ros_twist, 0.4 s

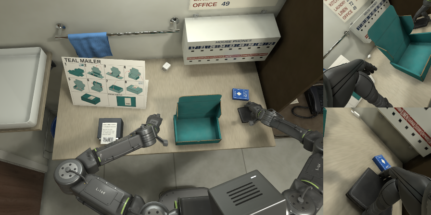R 557 -336 814, 1 -1 -100, 99 11 1, 81, tips 13 -12 103, 18 92 103, 3 90 105, -11 90 102, -24 84 88. L 449 183 1001, 0 0 -100, -94 35 0, 81, tips 13 11 103, 18 -88 105, 3 -89 106, -10 -90 102, -24 -88 86. Base. Camera 110 182 2052, 39 -2 -92, -7 -100 -1

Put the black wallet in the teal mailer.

right_twist: {linear: {x: -0.008, y: 0.012, z: 0.058}, angular: {x: 0.00, y: 0.00, z: 0.00}}
right_gripper: {position: 0.073}
right_thumb: {thumb_x: 0.000, thumb_y: 0.000, thumb_z: 0.000}
right_index: {index_x: 0.000, index_y: -0.003, index_z: 0.000}
right_middle: {middle_x: 0.000, middle_y: -0.003, middle_z: 0.001}
right_ring: {ring_x: 0.000, ring_y: -0.002, ring_z: 0.000}
right_little: {little_x: 0.000, little_y: 0.000, little_z: 0.000}
left_twist: {linear: {x: 0.000, y: 0.000, z: 0.000}, angular: {x: 0.00, y: 0.00, z: 0.00}}
left_gripper: {position: 0.081}
left_thumb: {thumb_x: 0.000, thumb_y: 0.000, thumb_z: 0.000}
left_index: {index_x: 0.000, index_y: 0.000, index_z: 0.000}
left_middle: {middle_x: 0.000, middle_y: 0.000, middle_z: 0.000}
left_ring: {ring_x: 0.000, ring_y: 0.000, ring_z: 0.000}
left_little: {little_x: 0.000, little_y: 0.000, little_z: 0.000}
cmd_vel: {linear: {x: 0.000, y: 0.000}, angular: {z: 0.000}}
